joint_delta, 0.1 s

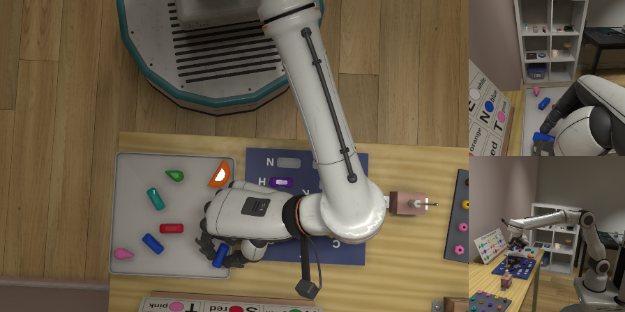R joints -11 22 82 -81 106 121, 682 -85 65, 45 -31 -84, -56 -83 0, 3, tips 22 48 176, 23 81 178, 10 64 89, -15 60 80, -31 59 72. Torso joints 285. Base. Camera 579 -42 1011, -7 1 -100, 15 99 0

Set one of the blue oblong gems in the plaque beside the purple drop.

R491439584527397508497t501510498i501492497m500500500r500500500l501500500 B500500500
